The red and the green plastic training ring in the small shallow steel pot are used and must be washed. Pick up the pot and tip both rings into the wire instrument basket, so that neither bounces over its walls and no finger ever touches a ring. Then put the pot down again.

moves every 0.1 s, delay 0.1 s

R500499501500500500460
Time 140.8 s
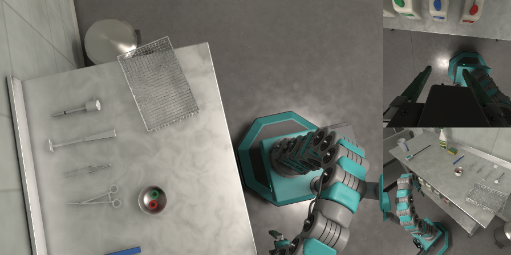C582 R562809190500600500480500598080e591735242

R499491502498499501460
R497479505496498502460
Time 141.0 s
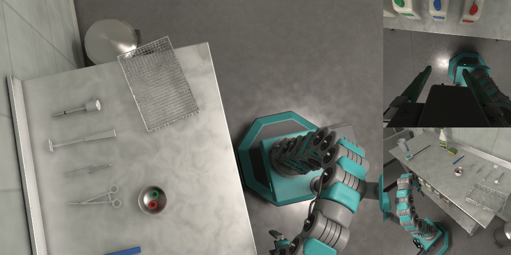C582 R562807190499600499479501598080e591735244

R496466509494497503500
R495455511493496504460
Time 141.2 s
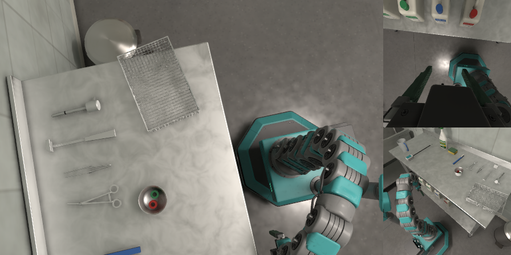C582 R561800192497600494477505597068e592733248

R494450512491495506460
R493450511489495507464
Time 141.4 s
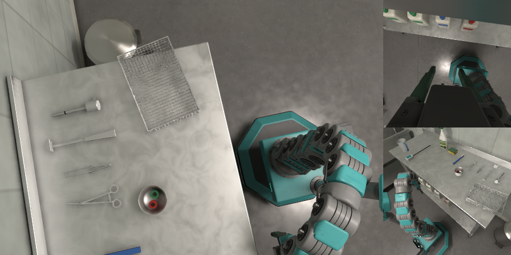C582 R559788194493599487473511596050e594730254

R493450512488495508500
R493449512487496510500
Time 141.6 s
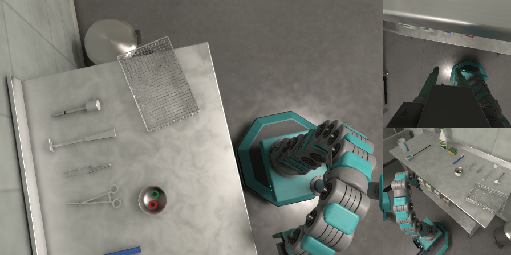C582 R558777197487597478468518593032e596728261

R491448512487497512500
R489449513488497512500
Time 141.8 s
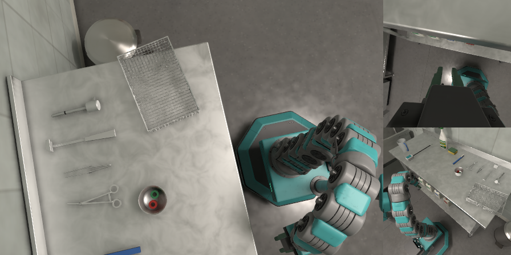C582 R556766199480592468464524590023e599727267

R484450515488499512500
R477454517490503512500e504497519
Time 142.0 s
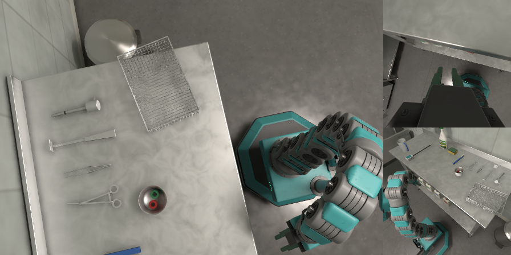C582 R553754203472587459461528588023e601726272

R470459520492506512500e501497512
R463465522494507511500
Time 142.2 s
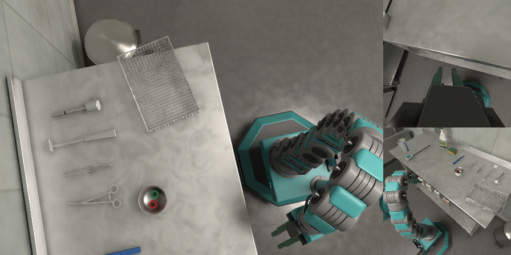C582 R547745207463582456462530587023e601725275

R457473524497509510500
R453480524500511509500
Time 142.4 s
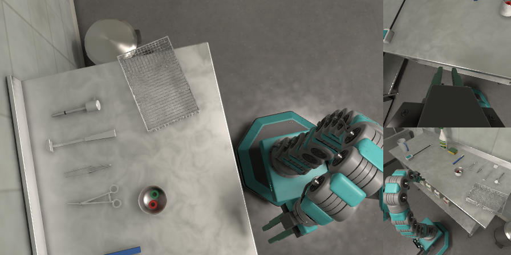C582 R538739212454577456465530589023e599725275

R451488525502511508500
R449495525504509506500
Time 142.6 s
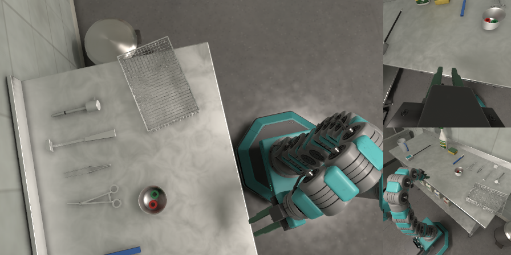C582 R530736216448576460470527591023e598725274

R449498524504508505500
R448500524504508505500
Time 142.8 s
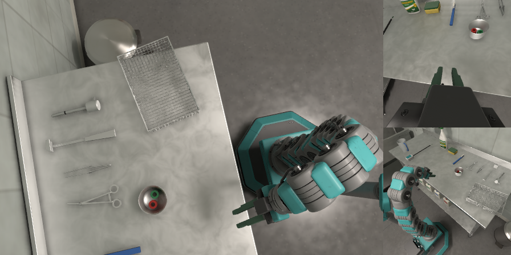C582 R516735223442575467476523594023e592725271

R449501525504507507500
R448501523503506510500
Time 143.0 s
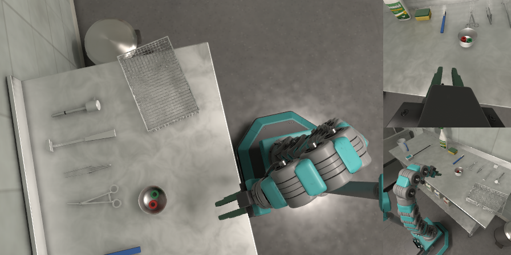C582 R505735229438573472480519596023e587725269

R448499523502506510500
R449500524502507507500
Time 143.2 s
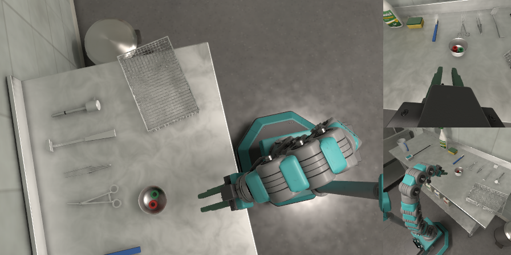C582 R494735234432569476482516597023e583726270

R454500522501507505500
R461500518500507503500
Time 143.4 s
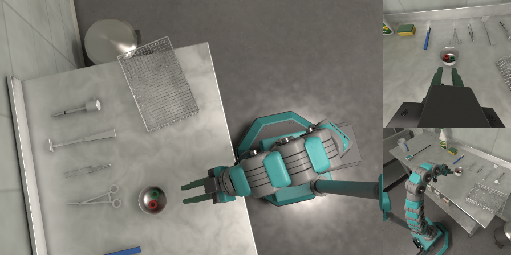C582 R484735239429567480487515598023e577727269

R469500515500506502500
R477501510500504501500
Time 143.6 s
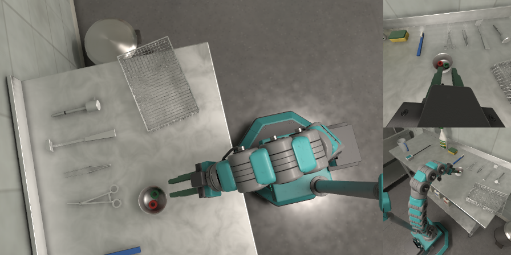C582 R477735242427567484491514599023e571727267

R488499507
R496500503
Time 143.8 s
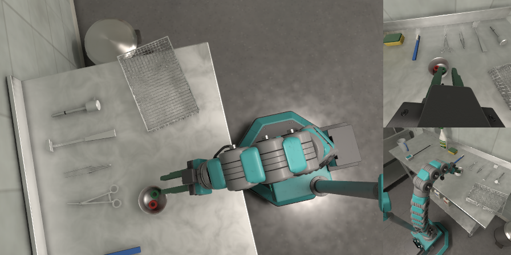C582 R474735243427567484493515599023e569728266

hold
hold
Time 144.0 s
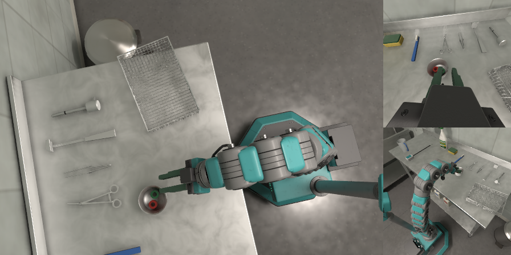C582 R474735243427566485493515599023e569728266

hold
hold
hold
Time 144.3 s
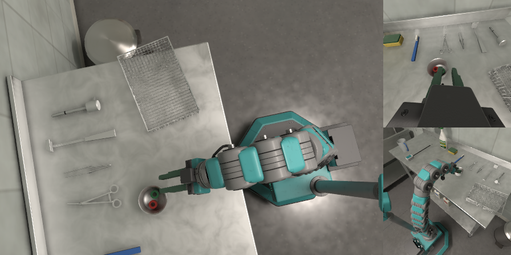C582 R474735243427566485493515599023e569728266

R501498502
hold
hold
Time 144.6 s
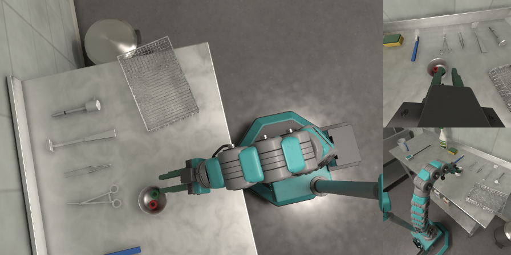C582 R474735244427566485493515599023e569728266

R499501500
R494508499
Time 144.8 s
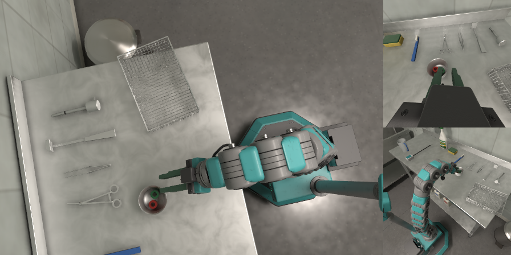C582 R474735244427566485493515599023e569728266

R489516499
R486522498
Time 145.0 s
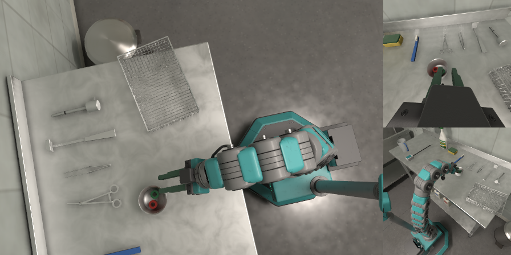C582 R471738243427566485493515599023e568729267

R484524497
R487522498
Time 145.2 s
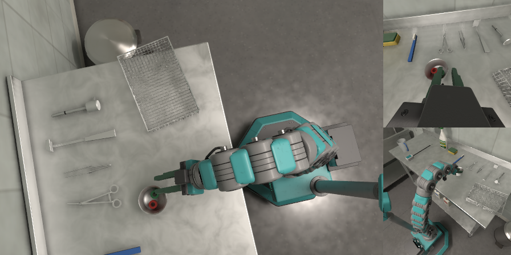C582 R468743242427566485493515599023e567730269

R491518498500500500500
R495512499
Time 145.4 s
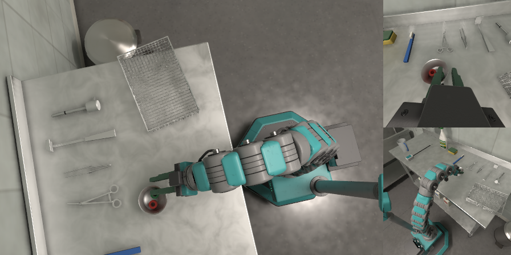C582 R465748242427566485493514599023e567731269

R497508500
hold
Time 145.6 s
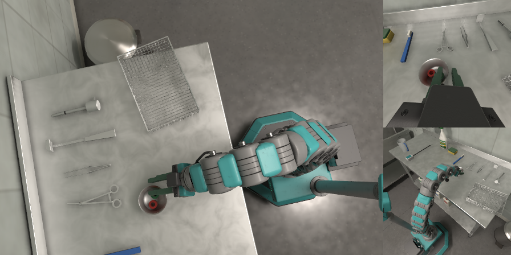C582 R464751241427566485493514599023e567731270

R500500501
hold
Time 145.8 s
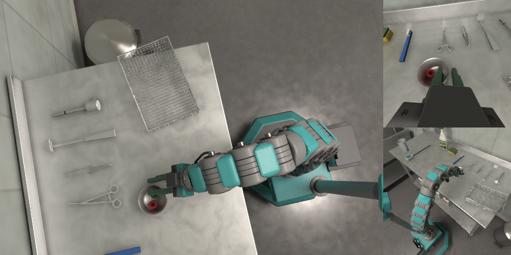C582 R464751241427566485493514599023e567731270

R500500501
hold
hold
R501499501500500500477
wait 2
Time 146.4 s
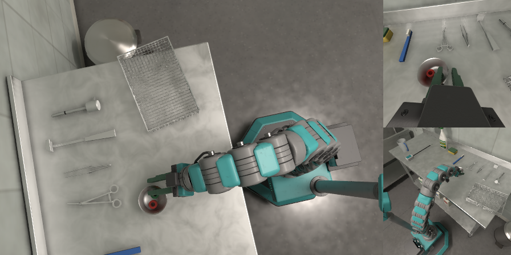C582 R464751241427566485493514599023e567731270

hold
hold
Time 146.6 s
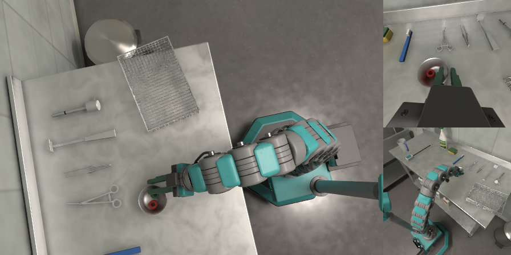C582 R464751241427566485493514599008e567731270

hold
hold
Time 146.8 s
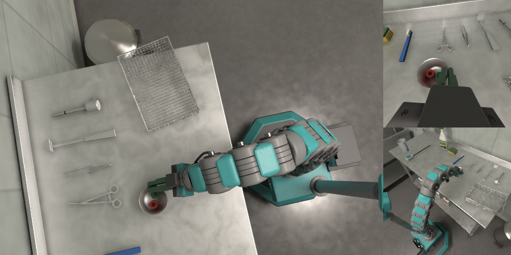C582 R464751241427566485493514599005e567731270

hold
R500494501
R500485502500501501500
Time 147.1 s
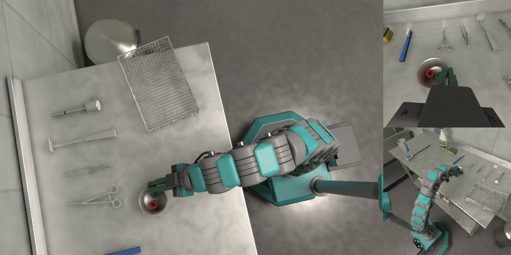C582 R464751241427567485493514599004e566731269

R500474509500502502500
R502463520500503503500
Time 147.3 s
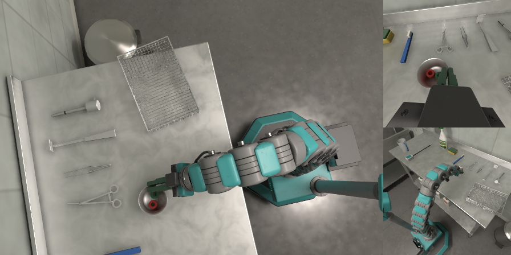C582 R464747242426566486494514599004e565730268

R503463532501505504500
R503473543502508504500
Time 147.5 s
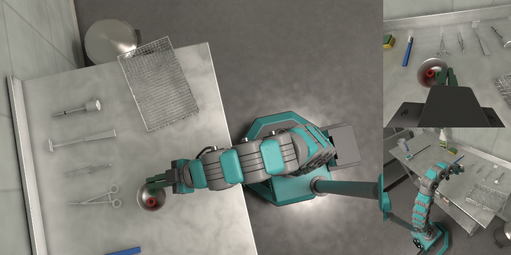C582 R465738247425565487496514599004e564729267

R503483550503509503500
R504492553503509502500
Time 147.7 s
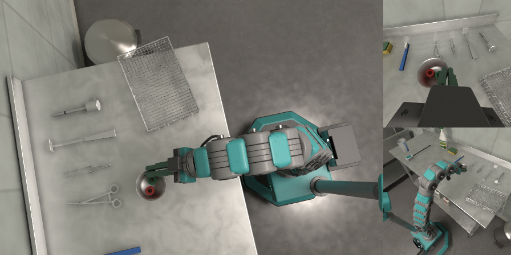C582 R465733257422563493501512599004e565729269

R504495555504509502500
R505496554505508502500
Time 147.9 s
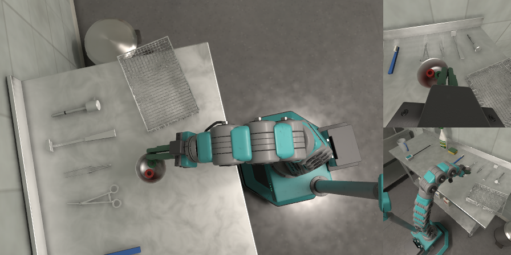C582 R466732269421561500508510599004e567729273

R503495553509505502500
R502493553513503502500
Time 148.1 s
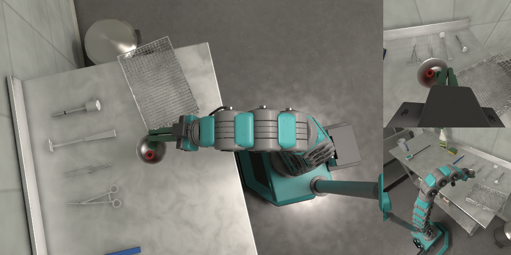C582 R467731281421560507513505599004e568729276

R501492547515500502500
R501491540516497501500
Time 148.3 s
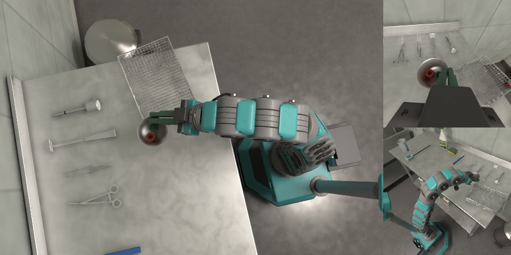C582 R467730292420558514514495599004e569729279

R500492534517496500500
R499493529518496499500
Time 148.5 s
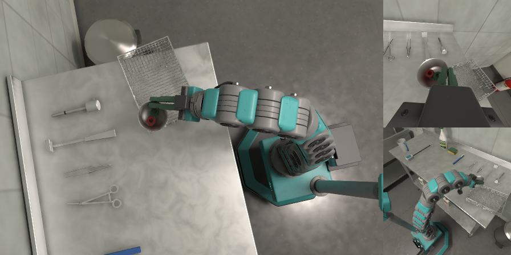C582 R468728301420556519511482598004e568729281

R500493528517495499500
R499493527517495499500
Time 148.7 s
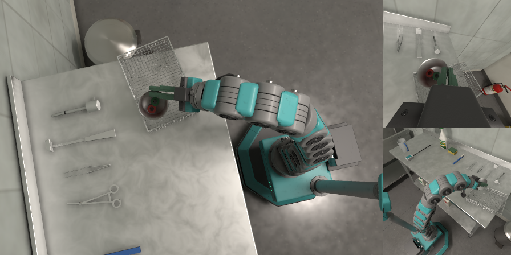C582 R467727307420554524507469595004e567729282

R499494527517495498500
R499495526517495498500
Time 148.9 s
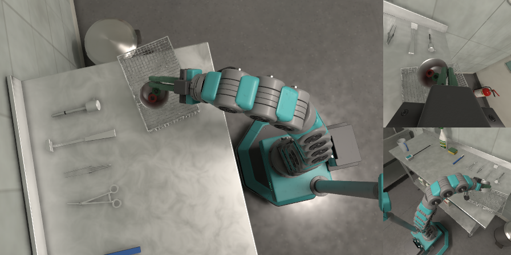C582 R467725313419552527502457590004e566730283

R499496525516496498500
R500496523515496498500
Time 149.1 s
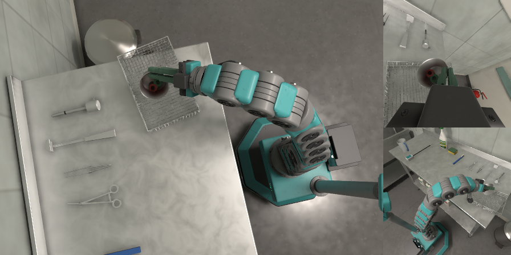C582 R467724319419550531498445584004e566730284

R500497519513497498500
R500498515510498498500
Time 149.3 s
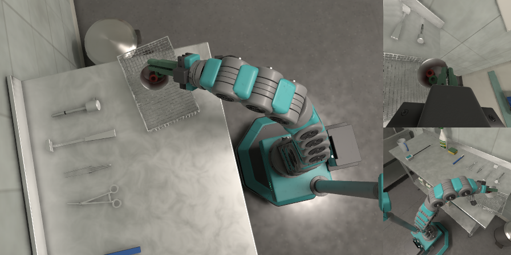C582 R467724323419549533495439579004e566731285

R500499509506498499500
hold
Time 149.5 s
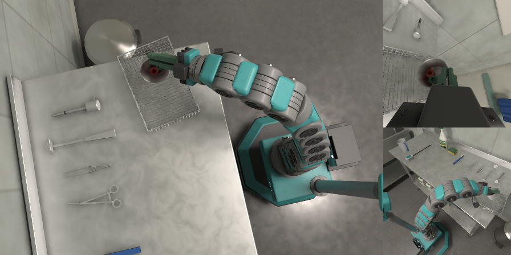C582 R467724327420548536492432573004e566731287

hold
hold
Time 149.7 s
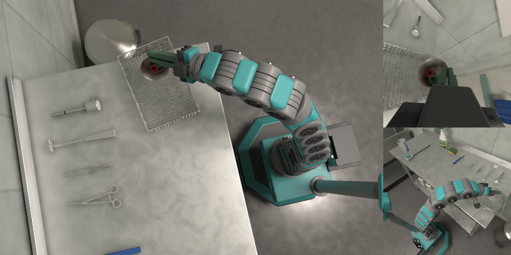C582 R467724327419547536492431572004e566731287

hold
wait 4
R500502497505497500500
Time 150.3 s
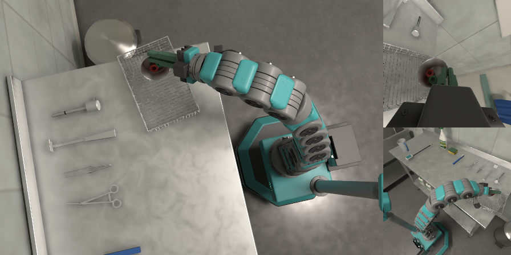C582 R467724327419547536492431572004e566731287

R499504494510494499500
R500507493513492499500e518503512
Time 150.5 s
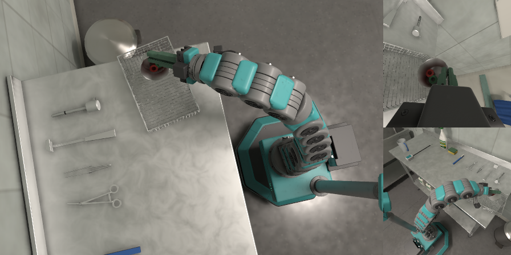C582 R466724326419545536489427568004e569731288

R500508492514491499500e520505514
R500509490515491498500e518504511
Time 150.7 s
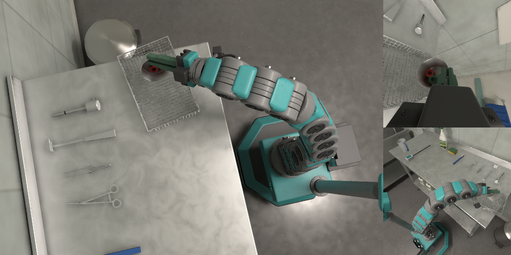C582 R466726324417542536485421559004e574732291

R500510491516491498500e517504509
R500511490516491498500
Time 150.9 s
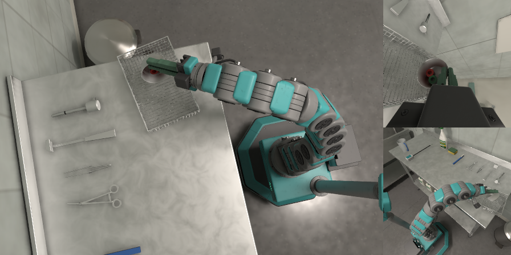C582 R466728322415539536480414548004e578733292

R501510491515491499500
R502509490515491499500
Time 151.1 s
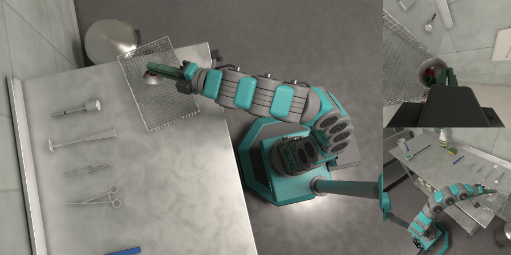C582 R466731320413536535477409535004e581734293

R501509490516491499500
R502506491517492498500
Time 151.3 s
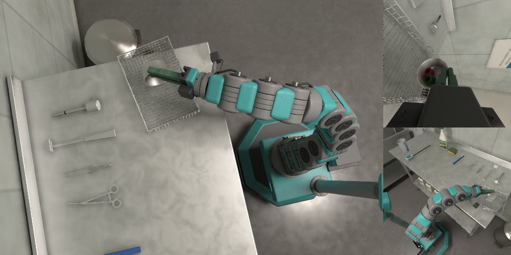C582 R466733318411532533474406522004e584735294

R502503490517493499500
R503502490516493499500
